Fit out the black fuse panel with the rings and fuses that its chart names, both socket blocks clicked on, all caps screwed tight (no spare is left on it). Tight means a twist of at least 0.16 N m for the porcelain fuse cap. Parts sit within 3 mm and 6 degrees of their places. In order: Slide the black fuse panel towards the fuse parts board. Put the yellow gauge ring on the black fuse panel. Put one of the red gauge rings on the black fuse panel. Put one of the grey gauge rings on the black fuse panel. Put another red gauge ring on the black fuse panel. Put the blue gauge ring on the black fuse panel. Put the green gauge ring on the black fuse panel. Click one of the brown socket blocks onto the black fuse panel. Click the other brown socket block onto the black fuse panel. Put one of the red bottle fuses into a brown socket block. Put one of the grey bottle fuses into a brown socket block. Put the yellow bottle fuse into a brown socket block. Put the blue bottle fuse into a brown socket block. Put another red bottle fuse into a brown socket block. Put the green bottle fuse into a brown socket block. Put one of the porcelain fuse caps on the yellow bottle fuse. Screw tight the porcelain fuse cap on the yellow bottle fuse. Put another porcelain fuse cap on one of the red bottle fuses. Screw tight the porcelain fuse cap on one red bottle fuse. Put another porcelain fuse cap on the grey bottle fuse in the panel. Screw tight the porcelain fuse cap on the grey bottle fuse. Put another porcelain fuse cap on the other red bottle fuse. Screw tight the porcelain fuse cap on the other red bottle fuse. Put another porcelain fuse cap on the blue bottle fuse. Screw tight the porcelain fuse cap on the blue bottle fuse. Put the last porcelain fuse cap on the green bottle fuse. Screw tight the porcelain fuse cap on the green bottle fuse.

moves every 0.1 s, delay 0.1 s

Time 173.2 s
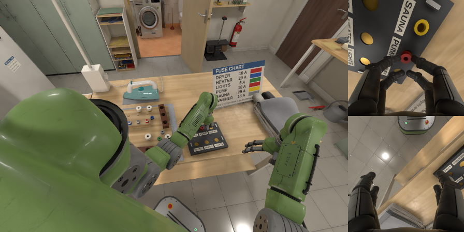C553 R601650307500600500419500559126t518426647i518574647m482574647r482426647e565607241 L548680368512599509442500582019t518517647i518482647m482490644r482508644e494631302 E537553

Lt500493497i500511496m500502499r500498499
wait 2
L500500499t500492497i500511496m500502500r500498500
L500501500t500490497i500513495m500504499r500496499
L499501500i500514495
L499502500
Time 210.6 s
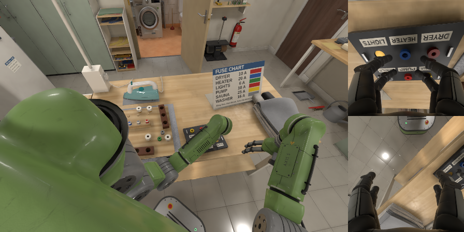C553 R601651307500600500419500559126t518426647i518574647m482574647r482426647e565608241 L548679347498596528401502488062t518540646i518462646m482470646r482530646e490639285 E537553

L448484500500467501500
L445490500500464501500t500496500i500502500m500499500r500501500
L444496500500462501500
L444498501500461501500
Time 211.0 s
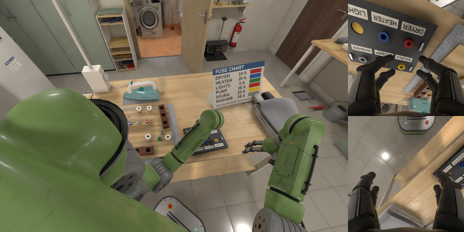C553 R601651307500600500419500559126t518426647i518574647m482574647r482426647e565608241 L529672347487596525414502449053t518535646i518466647m482467647r482533646e484639283 E537553

L444499501500460502500
L444499501500460502500
L444500501499460502500
L443501501499461502500
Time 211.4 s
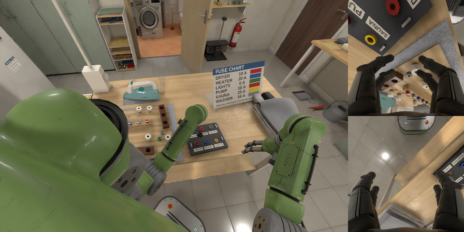C553 R601651307500600500419500559126t518426647i518574647m482574647r482426647e565608241 L507671347475596514453501412052t518534646i518466647m482467647r482533646e478638281 E537553

L442502500500463501500
L444503500500466501500
L454505500500472501500
L465506500500480502500
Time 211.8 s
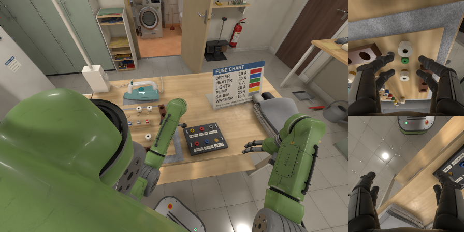C553 R601651307500600500419500559126t518426647i518574647m482574647r482426647e565608241 L484672347472596499503500400052t518534646i518466647m482467647r482533646e473632279 E537553

L481504500500489502500
L493501499500496501500
hold
hold
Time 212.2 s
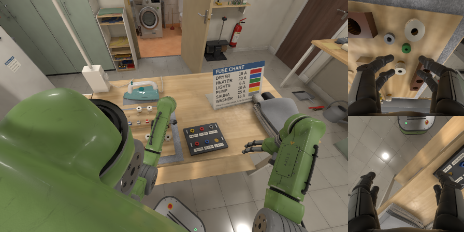C553 R601651307500600500419500559126t518426647i518574647m482574647r482426647e565608241 L475674347471595493522499403052t518534646i518466647m482467647r482533646e472632279 E537553

hold
hold
L499512500t500495500i500506500m500506500r500495500e500504499
L499524500t500489500i500511500m500511500r500489500
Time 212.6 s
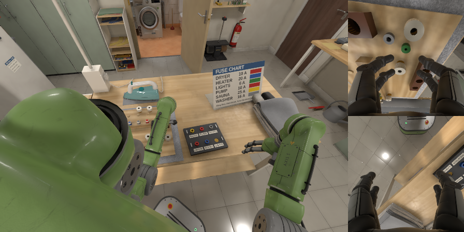C553 R601651307500600500419500559126t518426647i518574647m482574647r482426647e565608241 L475674347471595493522500402052t518534646i518466647m482467647r482533646e472632279 E537553

L500525499t500488500i500512500m500512500r500488500
L500516499t500488500i500513500m500512500r500488500
L500507499t500498500i500504499m500503499r500497499
Lt500495498i500509497m500509497r500491497
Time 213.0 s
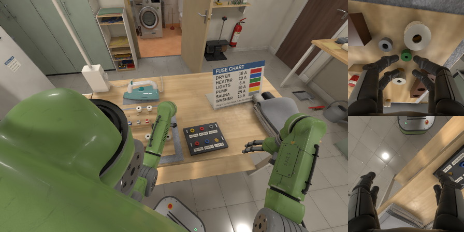C553 R601651307500600500419500559126t518426647i518574647m482574647r482426647e565608241 L475682347471595493522499403026t518521646i518479647m482479647r482521647e472636278 E537553

Lt500496500i500504500m500503500r500496500
Lt500496499i500505499m500504499r500496499
Lt500493498i500511497m500508498r500493498
L500498499t500490496i500517493m500513495r500488495
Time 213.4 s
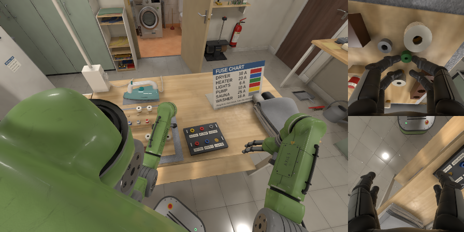C553 R601651307500600500419500559126t518426647i518574647m482574647r482426647e565608241 L475682347471595493522500402020t518518646i518482647m482485646r482515645e472636279 E537553

L500490499
L500479499500502500500t500488496i500517493m500508497r500492497
L504466499500505500500m500505498
L512460498500508500500
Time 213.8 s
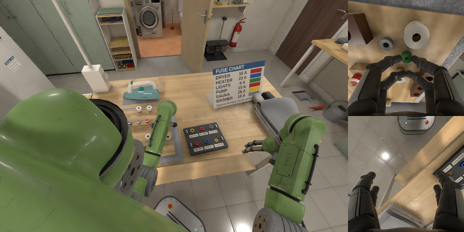C553 R601651307500600500419500559126t518426647i518574647m482574647r482426647e565608241 L475679347471595494521500402018t518518646i518484646m482494642r482507642e472634278 E537553

L529470499500510500500
L544486499500511500500
L553497500500511500500
L555500500500511500500
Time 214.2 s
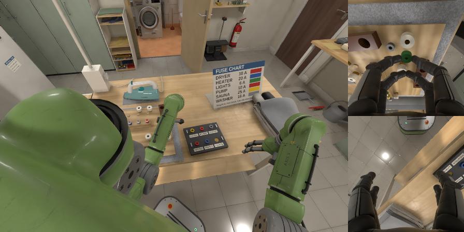C553 R601651307500600500419500559126t518426647i518574647m482574647r482426647e565608242 L485667348470595498508500400018t518518646i518484646m482494642r482506642e474626281 E537553

L555500500500512500500
L555500499500512499500
L554499499500512499500
L555499499500512499500
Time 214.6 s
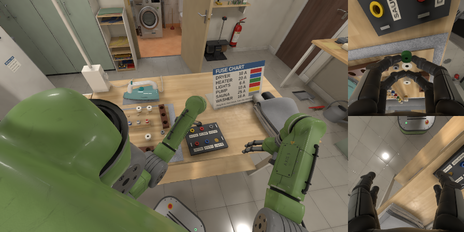C553 R601651307500600500419500559126t518426647i518574647m482574647r482426647e565608241 L508667348469595503491500400018t518518646i518484646m482494642r482506642e482624286 E537553

L554499499500513499500
L555500500500513498500
L555499500500512498500
L555499500500512499500
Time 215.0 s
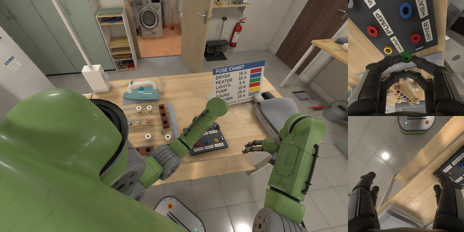C553 R601651307500600500419500559126t518426647i518574647m482574647r482426647e565608241 L527667348470595507476499403018t518518646i518484646m482494642r482506642e494624292 E537553

L554499500500512499500
L553501500500511499500
L545511500501511498500
L535522499501511498500
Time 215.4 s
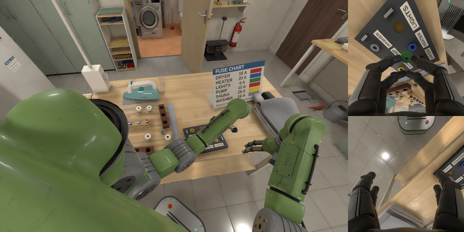C553 R601651307500600500419500559126t518426647i518574647m482574647r482426647e565608241 L552667349471595512459499409018t518518646i518484646m482494642r482506642e508621297 E537553

L519529499500509498500
L507528500500506498500
L499518500
L498507500
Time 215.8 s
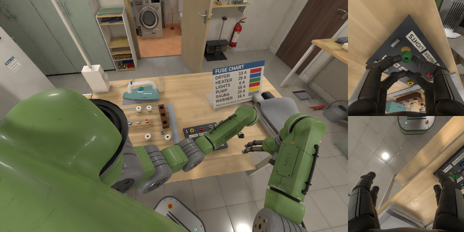C553 R601651307500600500419500559126t518426647i518574647m482574647r482426647e564608241 L562678349473595515448499415018t518518646i518484646m482494642r482506642e513624298 E537553

hold
hold
L499500500
L499501500
